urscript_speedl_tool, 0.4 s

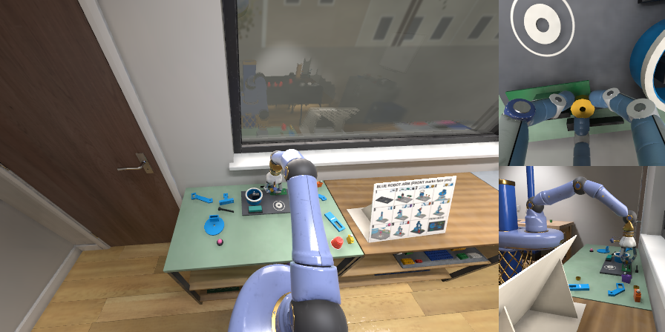R 136 771 652, -2 100 2, -83 -3 56, 20, tips 0 -18 147, 16 8 146, -15 9 146. Base. Camera 1624, 0 66 75, 100 0 0

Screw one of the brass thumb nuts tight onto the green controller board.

speedl(in_tool([0.000, 0.002, -0.011, -0.03, -0.01, 0.00]), a=5)
rq_move(246)
set_thumb([0.000, 0.000, 0.000])
set_index([0.000, 0.000, 0.000])
set_middle([0.000, 0.000, 0.000])
set_base([0.000, 0.000, 0.000])
